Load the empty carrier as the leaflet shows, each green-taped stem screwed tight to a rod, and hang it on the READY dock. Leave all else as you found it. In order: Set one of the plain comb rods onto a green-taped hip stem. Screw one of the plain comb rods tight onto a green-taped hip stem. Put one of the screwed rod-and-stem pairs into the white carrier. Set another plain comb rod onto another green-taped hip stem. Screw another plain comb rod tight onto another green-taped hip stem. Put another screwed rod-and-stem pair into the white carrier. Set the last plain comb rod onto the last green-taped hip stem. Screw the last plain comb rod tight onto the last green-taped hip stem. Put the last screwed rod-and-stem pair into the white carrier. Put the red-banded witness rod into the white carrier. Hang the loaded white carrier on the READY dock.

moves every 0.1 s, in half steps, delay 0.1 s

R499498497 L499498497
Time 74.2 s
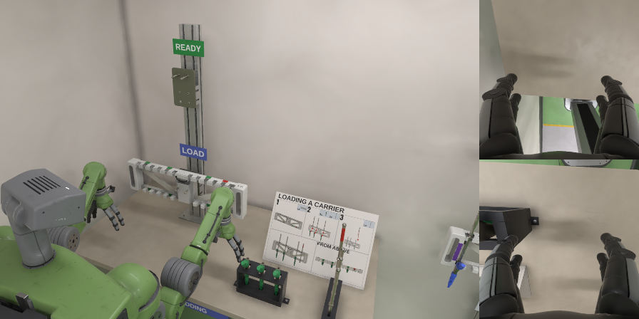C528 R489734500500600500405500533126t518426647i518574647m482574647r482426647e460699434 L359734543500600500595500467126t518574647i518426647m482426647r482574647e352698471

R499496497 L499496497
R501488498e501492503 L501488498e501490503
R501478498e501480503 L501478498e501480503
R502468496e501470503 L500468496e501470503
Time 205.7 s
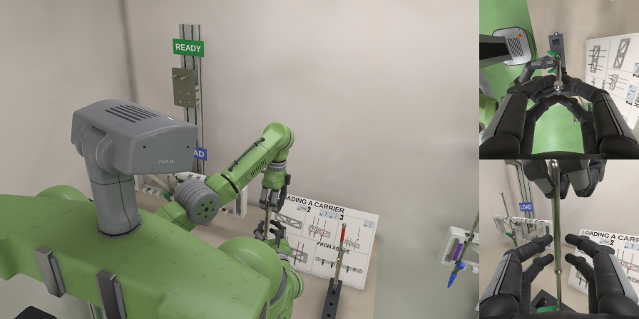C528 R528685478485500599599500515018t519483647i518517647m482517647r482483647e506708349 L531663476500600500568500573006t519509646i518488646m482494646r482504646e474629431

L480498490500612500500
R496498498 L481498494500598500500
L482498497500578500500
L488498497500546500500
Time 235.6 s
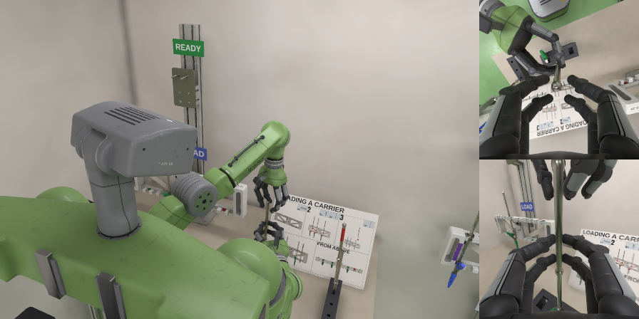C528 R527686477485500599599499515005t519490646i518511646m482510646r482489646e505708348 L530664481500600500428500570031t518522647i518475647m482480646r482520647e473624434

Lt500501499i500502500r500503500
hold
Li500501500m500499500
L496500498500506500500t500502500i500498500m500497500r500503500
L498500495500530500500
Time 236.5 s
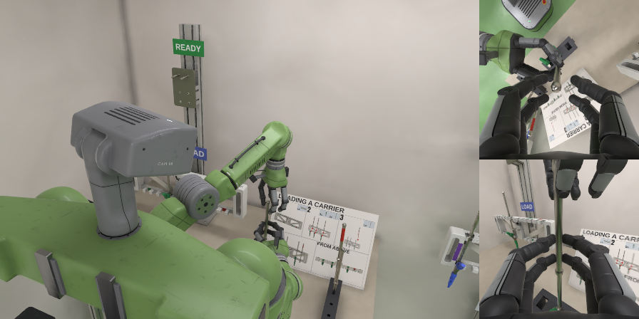C528 R527686477485500599599499515005t519490646i518511646m482510646r482489646e505708348 L532664479500600500480500598034t518525646i518475647m482475647r482525647e475627433

L495498481501612498500e498506490
L491498481500612500500e492500488
Re501500503 L488498482500610500500e493504491
L488500486500596500500e494506493
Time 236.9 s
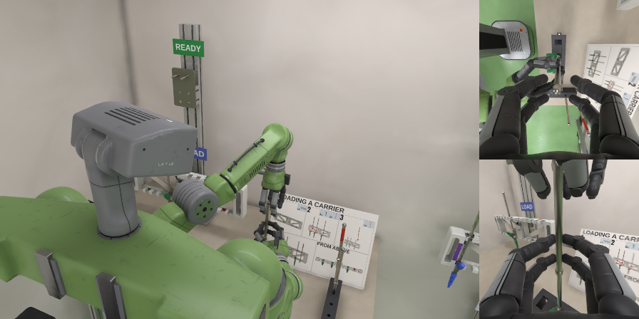C528 R527686477485500599599499515005t519490646i518511646m482510646r482489646e505708348 L531664476500600500558500582034t518525646i518475647m482475647r482525647e473628431

L489500491500576500500e493500497
L481498503500544500500e492498503
L473498517e488500512
L462500534
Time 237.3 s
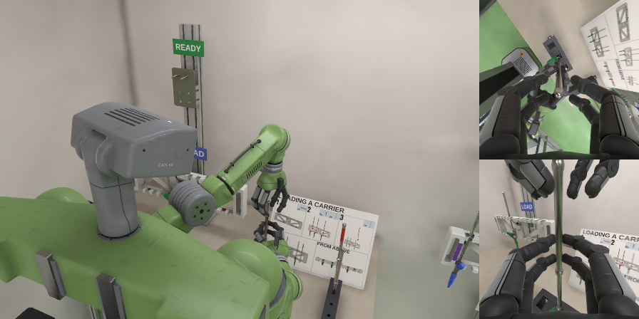C528 R527686477485500599599499515005t519490646i518511646m482510646r482489646e505708348 L528664476500600500583500556034t518525646i518475647m482475647r482525647e471629431

L453498546
L449498550
L450498547
L462500534
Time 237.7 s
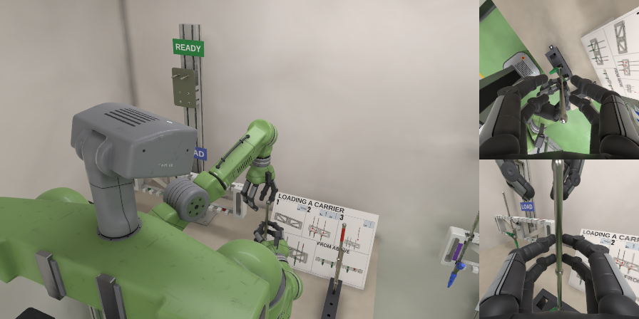C528 R527686477485500599599499515005t519490646i518511646m482510646r482489646e505708348 L518664487500600500583500556034t518525646i518475647m482475647r482525647e466629436

L474498522
L485498509
hold
hold
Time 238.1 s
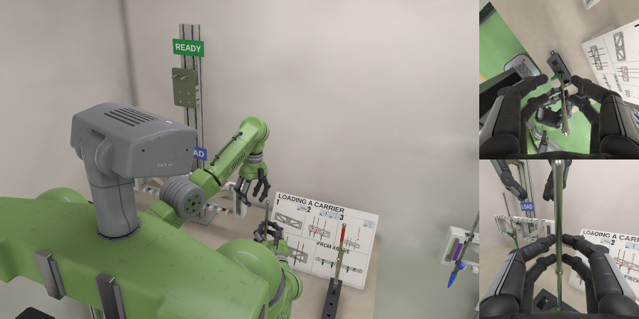C528 R527686477485500599599499515005t519490646i518511646m482510646r482489646e505708348 L515664490500600500583500556034t518525646i518475647m482475647r482525647e465629438

hold
R498500499500494500500
R498500499500488500500
R501500498500482500500
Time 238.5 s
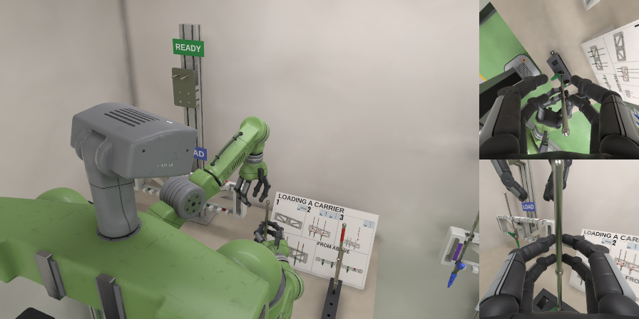C528 R527686477481500598598499519005t519490646i518510646m482510646r482489646e506709349 L515664490500600500583500556034t518525646i518475647m482475647r482525647e465629438

R501500498500478500500
R501500498500480500500
R500500500500486500500
R498500499498492499500
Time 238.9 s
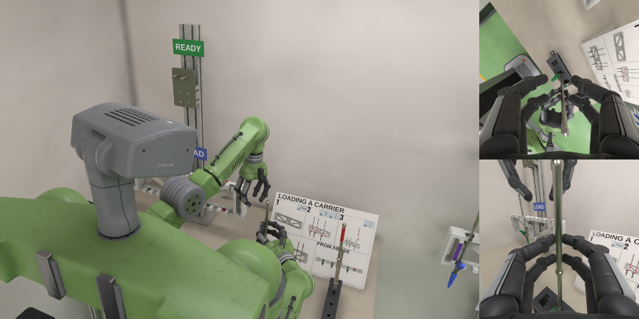C528 R528686477469499595595500531005t519490647i518510646m482510646r482489646e508709353 L515664490500600500583500556034t518525646i518475647m482475647r482525647e465629438

hold
hold
R498500499500500500500
hold
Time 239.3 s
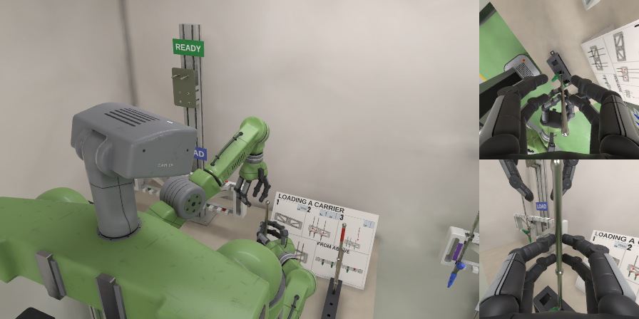C528 R527686477467500594594500533004t519490647i518510646m482510646r482489646e509709355 L515664490500600500583500556034t518525646i518475647m482475647r482525647e465629438

R499498497t500513494i500482492m500483492r500517492
R497496497t500514493i500481491m500482491r500518491
R496492498r500519491
R496490498499500497500m500481491
R496486498
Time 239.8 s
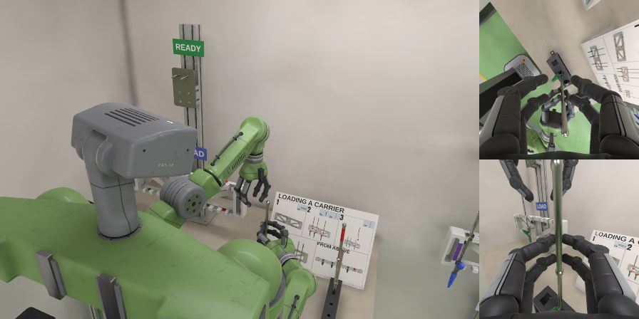C528 R527686477467500594594500533004t519490646i518510646m482510646r482489646e509708355 L515664490500600500583500556034t518525646i518475647m482475647r482525647e465629438

R496486498499500497500
R496488498
R496490498
R496490498
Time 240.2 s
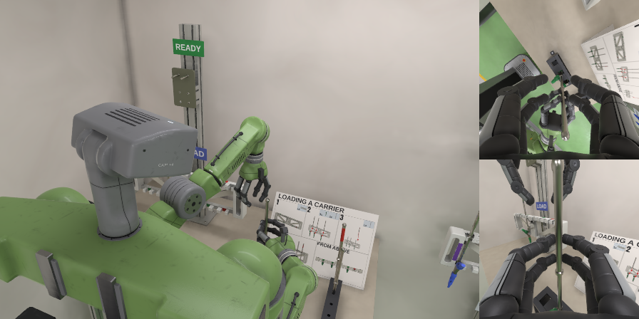C528 R527684477467501594594499533004t519490646i518510646m482510646r482489646e510708355 L515664490500600500583500556034t518525646i518475647m482475647r482525647e465629438

R496490498
R497490497
R497490497
R498490499
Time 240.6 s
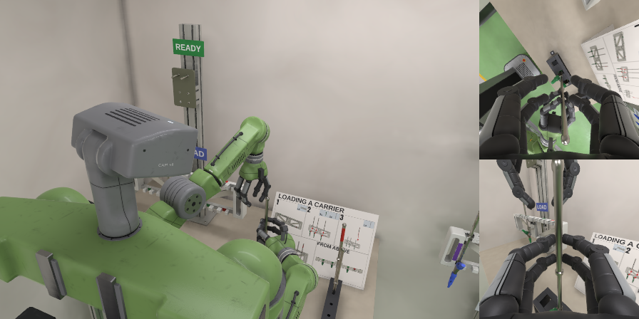C528 R527682477467501594594499533004t519490646i518510646m482510646r482489646e510708356 L515664490500600500583500556034t518525646i518475647m482475647r482525647e465629438

R498488499
R496488498
hold
hold
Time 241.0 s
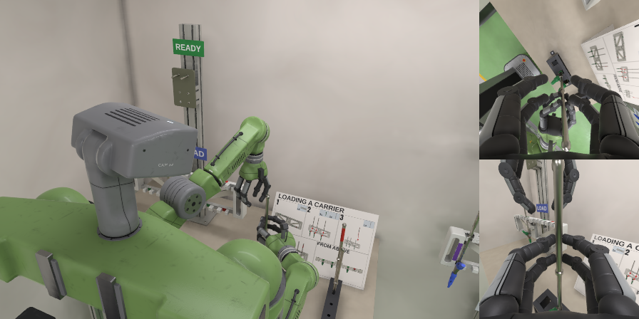C528 R527680477467501594594498533004t519490646i518510646m482510646r482489646e510707356 L515664490500600500583500556034t518525646i518475647m482475647r482525647e465629438

hold
R499482497 L485498509
R499464497 L471498523
R496444498 L452498538
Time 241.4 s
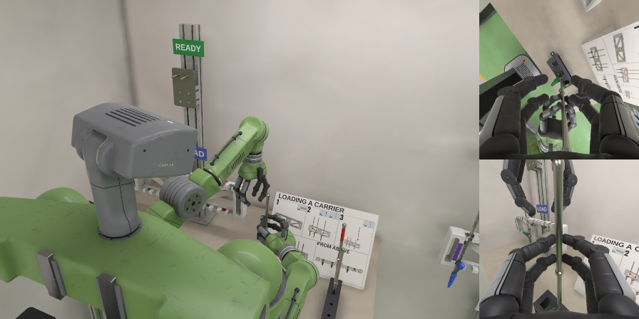C528 R527678477467501594594499533004t519490646i518510646m482510646r482489646e510707356 L514664491500600500583500556034t518525646i518475647m482475647r482525647e464629438

R496432500 L437500552
R496422500 L426500563
R496420500 L423498566
R495422507 L430498560500494500500
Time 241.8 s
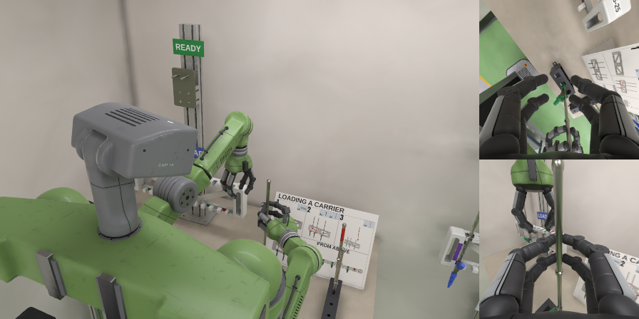C528 R527662477467501594594498533004t519490646i518510646m482510646r482489646e514703362 L499664505500600500583500556034t518525646i518475647m482475647r482525647e457629446

R493430521 L439498548500486500500i500501500m500501500r500499500
R489458552 L453500530502474501500t500499500
R486488576 L463500517502466501500t501500500
R485516583 L467498512500462500500t500496499i500506498m500506498r500494498
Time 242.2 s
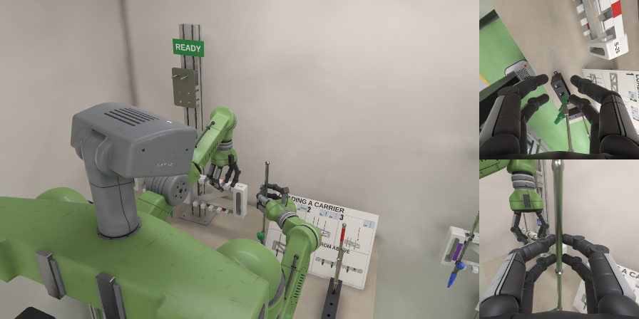C528 R526653485466501594594499534004t519490646i518510646m482510646r482489646e517699370 L489664513500600500574500567033t518524646i518475647m482476647r482524647e453628450

R485536578 L467498512500462500500t500499500i500502500m500501500r500498500
R486556566 L467498512500462500500t500497499i500505499m500505499r500495499
R489564554 L467498512500462500500t500500501i500499501m500499501r500501501
R491566544 L468496510500462500500t500497499i500504499m500504499r500496499
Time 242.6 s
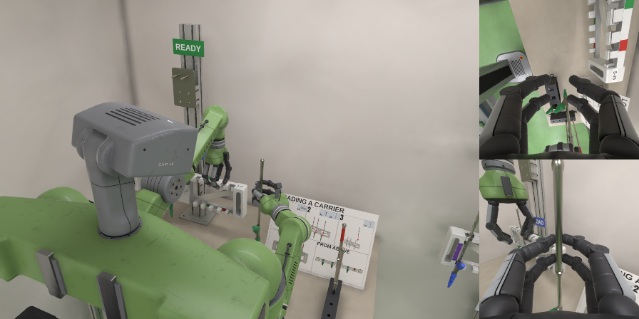C528 R523661502466501594594499534004t519490646i518510646m482510646r482489646e518697379 L483664517500600500553500585027t518522646i518479646m482479646r482521646e449627451

R491560537 L468498510502460501500t500500501i500499501m500499501r500501501
R495546528 L468498510502462501500
R497530518 L468500510500462500500i500499501m500499501r500501501e488500514
L472498510500466500500r500501500e489502515
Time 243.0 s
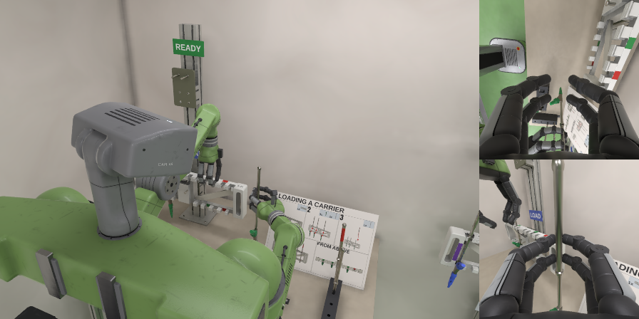C528 R521673509466501594594499534004t519490646i518510646m482510646r482489646e518699382 L476664520500600500526500596027t518522647i518479647m482479647r482521647e445626452

R498502499 L475498507500472500500t500499500e493498512
L481496505500478500500e494494510
L487498499500486500500e497498507
L494498498
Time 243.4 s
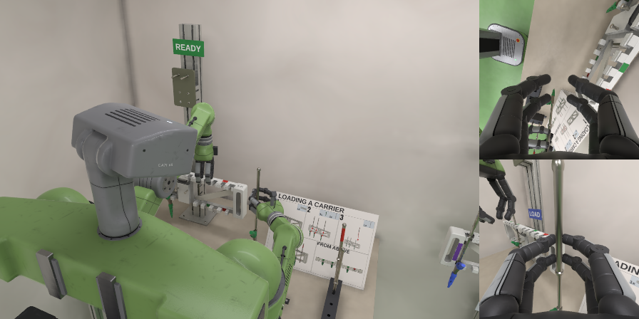C528 R521674510467501594594498533004t519490646i518510646m482510646r482489646e517699382 L471664522500600500506500600026t518521647i518479647m482479647r482521647e443625454

Rr500518492
hold
hold
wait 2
L499498493
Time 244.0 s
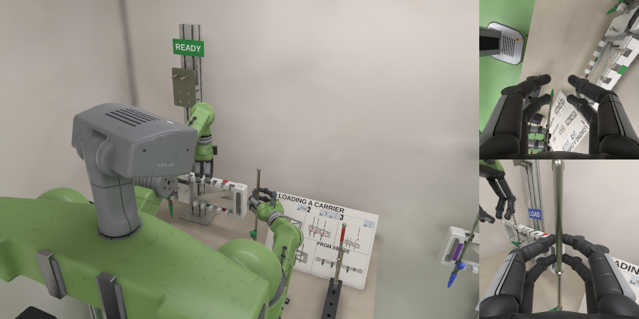C528 R521674510467501594594498533004t519490646i518510646m482510646r482489646e517699382 L471664522500600500506500600026t518521647i518479647m482479647r482521647e443625454

R500496496 L499498491
hold
hold
hold
B500502500
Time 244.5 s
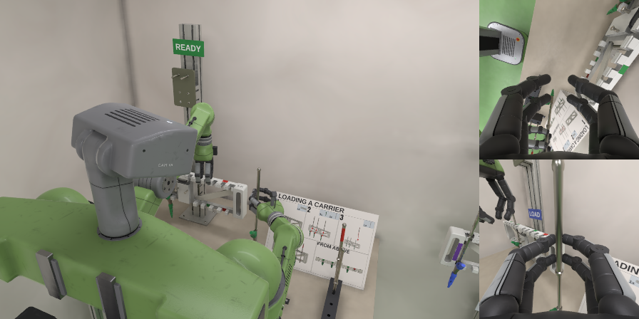C528 R521674510467501594594498533004t519490646i518510646m482510646r482489646e517699382 L471664522500600500506500600026t518521647i518479647m482479647r482521647e443625454

B500510500
B500521500
B501531499
B501540499
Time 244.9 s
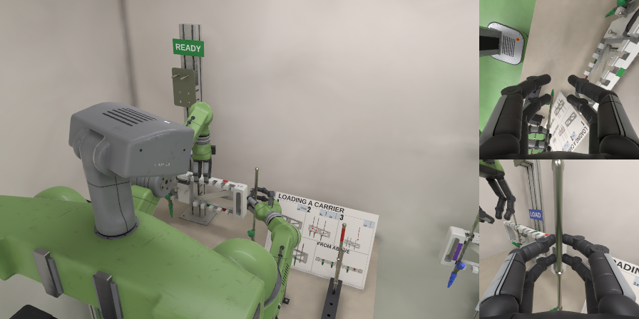C528 R518674511467501594594499533004t519490646i518510646m482510646r482489646e514699384 L468663523499600500506500600026t518521647i518479647m482479647r482521647e439625455

R486498503498500499500 B501548500
B501555500
L495498496 B501558500
B501559499
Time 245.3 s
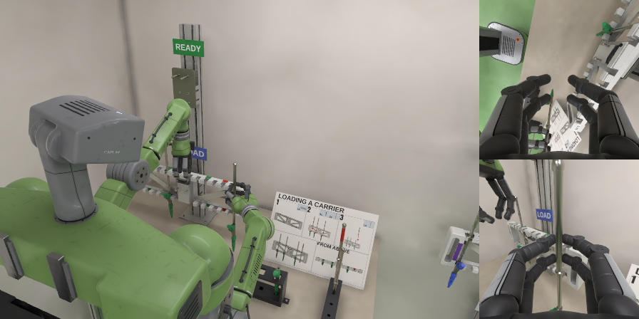C528 R494674522467502594594499533004t519490646i518510646m482510646r482489646e490699394 L444664534500600500506500600026t518521647i518479647m482479647r482521647e415625466

B501559499
B501557499
B501551500
B501544500
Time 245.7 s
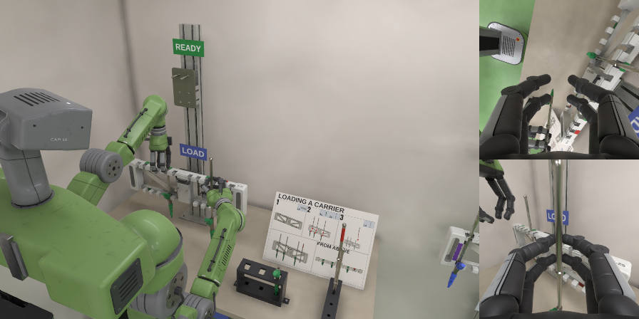C528 R472674531467502594594499533004t519490646i518510646m482510646r482489646e468699403 L422664543500600500506500600026t518521647i518479647m482479647r482521647e393625475

B501537500
B501527500
B501516500
hold
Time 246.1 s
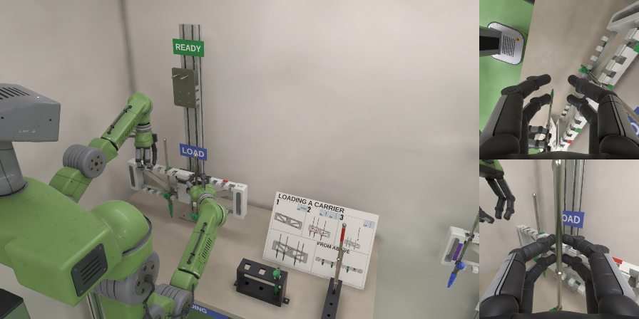C528 R461674536467502594594499533004t519490646i518510646m482510646r482489646e458699407 L411664548501600500506500600026t518521647i518479647m482479647r482521647e384625479

hold
hold
hold
hold
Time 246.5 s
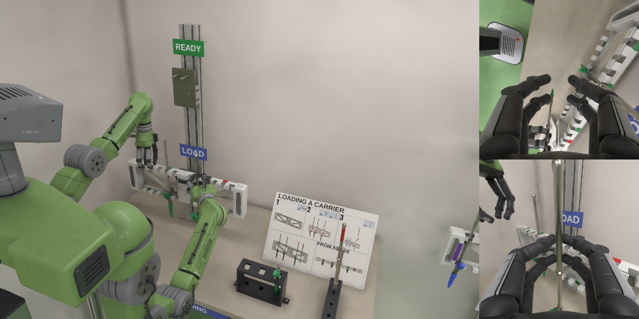C528 R462674536467502594594499533004t519490646i518510646m482510646r482489646e457699408 L412664548500600500506500600026t518521647i518479647m482479647r482521647e382625480

hold
hold
hold
hold
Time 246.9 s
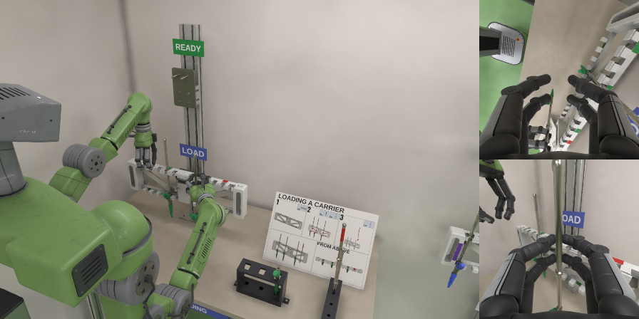C528 R461674536467502594594499533004t519490646i518510646m482510646r482489646e457699408 L411664548500600500506500600026t518521647i518479647m482479647r482521647e382625480

hold
R506498511
R510498528
R514498545
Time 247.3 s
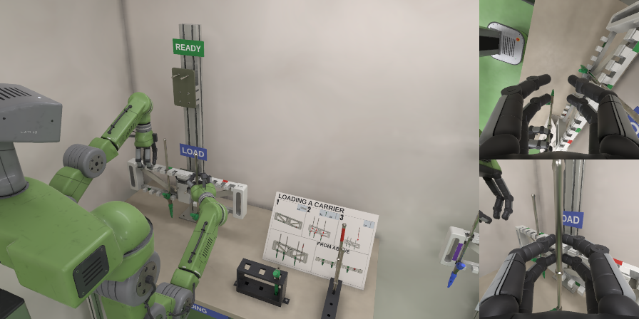C528 R462674538467502594594499533004t519490646i518510646m482510646r482489646e457699409 L411664548500600500506500600026t518521647i518479647m482479647r482521647e382625480

R515498552
R514496545
R511496531
R506496511
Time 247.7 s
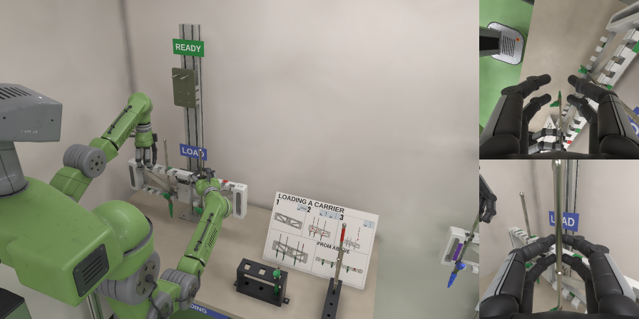C528 R465674548467502594594499533004t519490646i518510646m482510646r482489646e460695418 L411664548500600500506500600026t518521647i518479647m482479647r482521647e382625480

hold
hold
R499496497
hold
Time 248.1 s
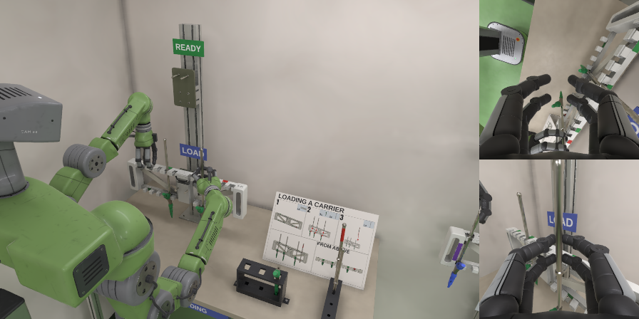C528 R466674549467502594594499533004t519490646i518510646m482510646r482489646e461694419 L411664548500600500506500600026t518521647i518479647m482479647r482521647e382625480

hold
R500498504
R502496510503500499500
R503496514
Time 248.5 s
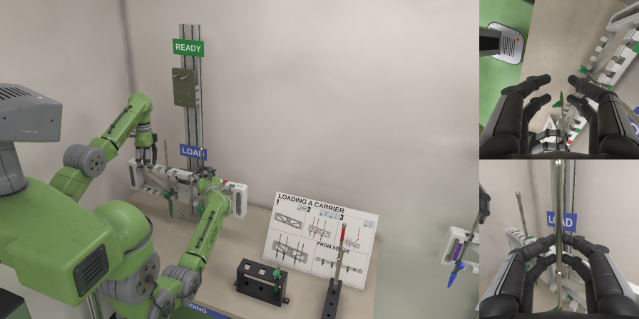C528 R466674551467501594594498533004t519490646i518510646m482510646r482489646e461693421 L411664548500600500506500600026t518521647i518479647m482479647r482521647e382625480

R505498515
R505498515
R507496516
R507498516
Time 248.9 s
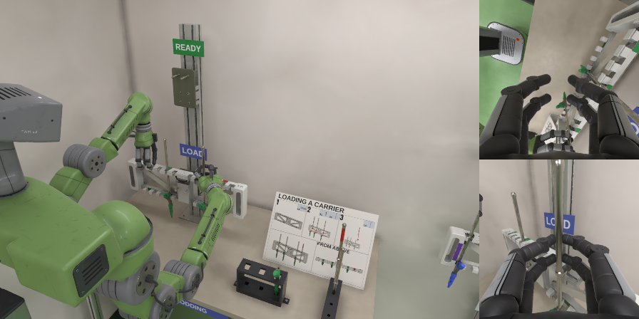C528 R467674554467501594594498533004t519490646i518510646m482510646r482489646e462691423 L411664548500600500506500600026t518521647i518479647m482479647r482521647e382625480

R508496516
R507496514
R505498509
R504496506
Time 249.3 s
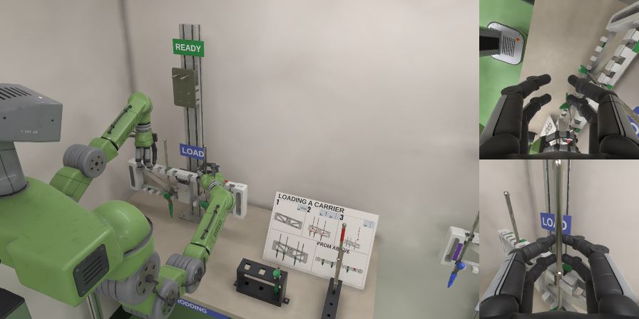C528 R469674558467501594594498533004t519490646i518510646m482510646r482489646e463689427 L411664548500600500506500600026t518521647i518479647m482479647r482521647e382625480

R502496505
hold
R498500499
R499502497
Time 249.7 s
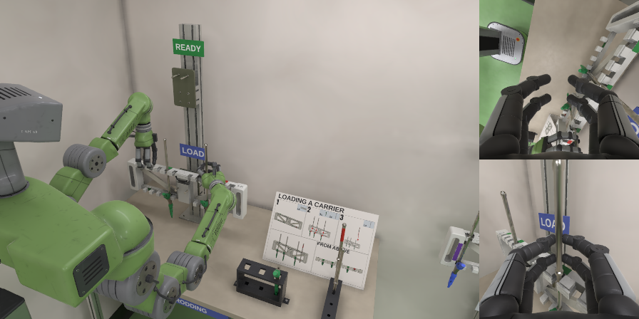C528 R469674560467501594594498533004t519490646i518510646m482510646r482489646e464687428 L411664548500600500506500600026t518521647i518479647m482479647r482521647e382625480

R499504497
R500506496
R500506496
R499508497
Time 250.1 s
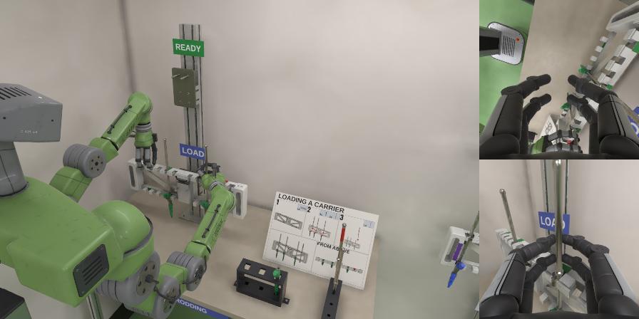C528 R469675560467501594594498533004t519490646i518510646m482510646r482489646e464688428 L411664548500600500506500600026t518521647i518479647m482479647r482521647e382625480

R499512497
hold
R499508497
hold
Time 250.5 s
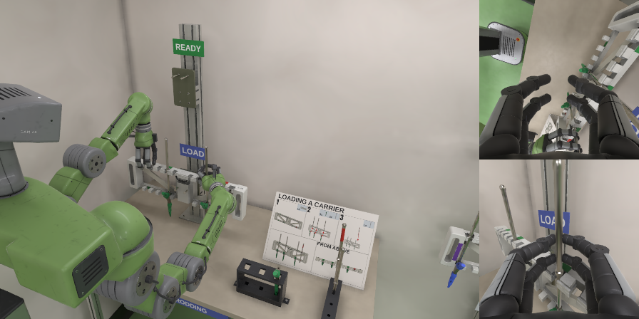C528 R470677560467501594594498533004t519490646i518510646m482510646r482489646e464688428 L411664548500600500506500600026t518521647i518479647m482479647r482521647e382625480

hold
hold
Rt500508497i500488495m500488495r500511496
Rt500501499i500498499m500498499r500502499
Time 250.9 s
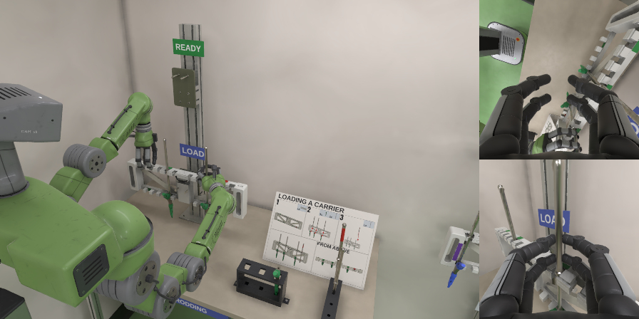C528 R469677560467501594594498533004t519490646i518510646m482510646r482489646e464688428 L411664548500600500506500600026t518521647i518479647m482479647r482521647e382625480

Rt500499500i500501500m500501500r500499500
R499498497t500499500i500501500m500501500r500499500
Rt500499500i500502500m500502500r500498500
Rt500497500i500503500m500503500r500498500
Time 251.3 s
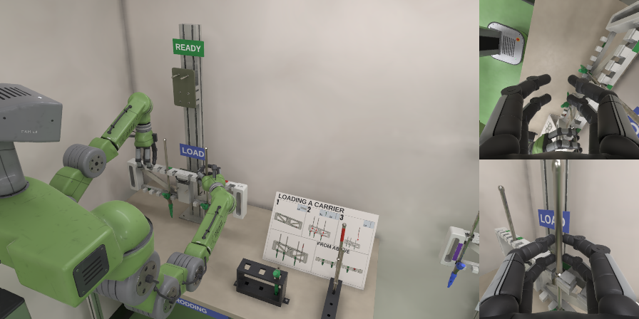C528 R469677560467501594594498533008t519488647i518512646m482512646r482487647e464688428 L411664548500600500506500600026t518521647i518479647m482479647r482521647e382625480

Rt500494500i500506500m500506500r500495500
hold
hold
Rr500498500
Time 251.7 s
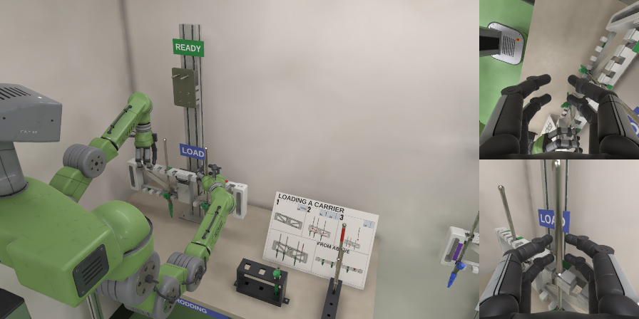C528 R469677560467501594594498533019t519482647i518517646m482517646r482483647e464688428 L411664548500600500506500600026t518521647i518479647m482479647r482521647e382625480

R501498492m500501500
R504498480
R510498465t500499500i500501500m500502500r500499500
R513498453r500499500
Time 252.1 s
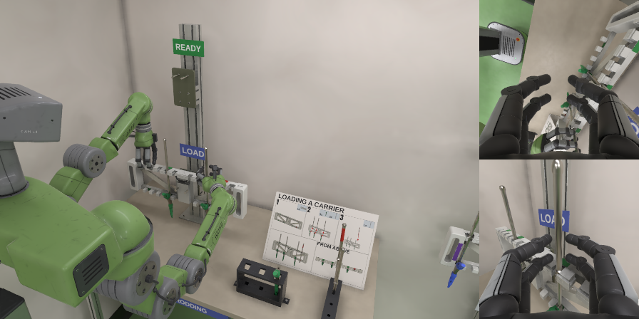C528 R471677556467501594594498533020t519482647i518518646m482518646r482482647e464690425 L411664548500600500506500600026t518521647i518479647m482479647r482521647e382625480

R517498442t500496500i500504500m500504500r500496500
R525500428r500497500
R533504416t500496500i500504500m500503500r500496500
R539512410502502501500t500498500r500498500
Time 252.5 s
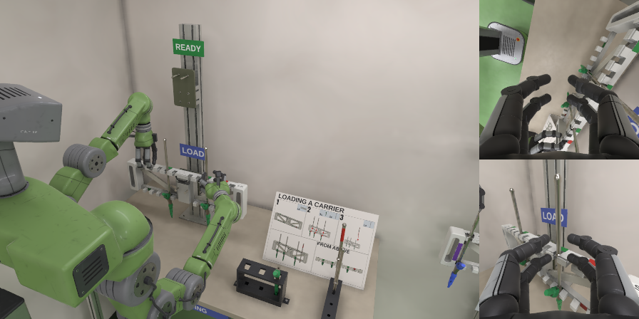C528 R476678542468501595595498532028t519478647i518522646m482522646r482478647e464696415 L411664548500600500506500600026t518521647i518479647m482479647r482521647e382625480

R546520411502504501500 L500498494500498500500
R553528414500504500500 L506498492500494500500
R557534415499506502500 L514498486500488500500
R558538418501506503500e499516471 L525498480500480500500e515510495
